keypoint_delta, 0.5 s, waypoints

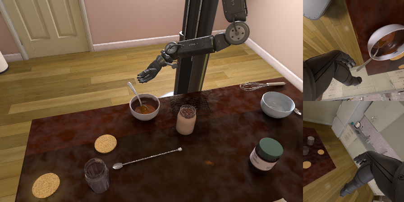R -250 18 807, 0 100 0, -80 0 -61, 81, tips 13 -10 103, 18 89 104, 3 90 105, -11 90 102, -24 88 86. L -45 616 805, -82 0 -57, 17 -96 -24, 36, tips 12 -15 105, 17 -64 106, 3 -64 105, -11 -64 102, -23 -65 92. Camera 743, 0 69 72, 100 -1 0

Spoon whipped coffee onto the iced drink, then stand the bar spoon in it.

R500500500500500500500500500 L481534487498507502501495499t501498499i500503499m500503499r500503500l500501500
